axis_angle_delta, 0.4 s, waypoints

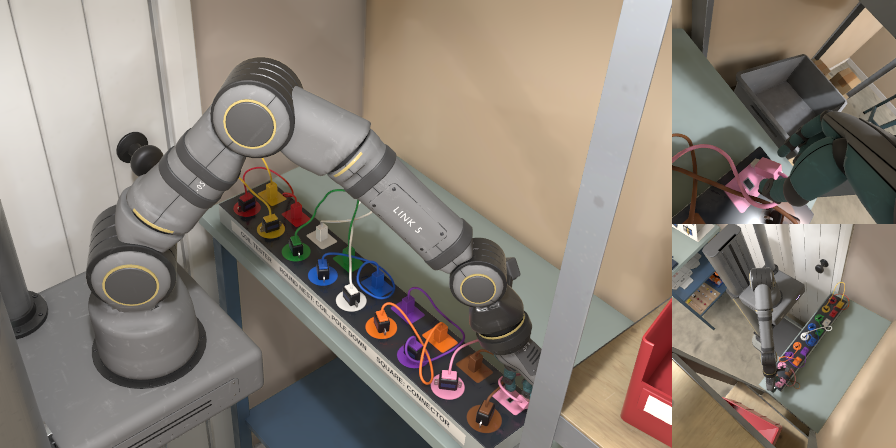R 400 -359 932, 10 19 -98, 23 -96 -17, 18, tips 13 18 104, 13 61 105, 5 36 62. Base. Camera -251 -778 1838, 48 59 -65, 78 -62 1

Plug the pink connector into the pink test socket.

position: -0.3 -0.2 -0.1; rotation: 0.26 -0.02 -0.97 9.2; gripper: 1.8; thumb: 0.0 0.0 0.0; index: 0.0 0.0 0.0; middle: 0.0 0.0 0.0
base: 0.0 0.0 0.0
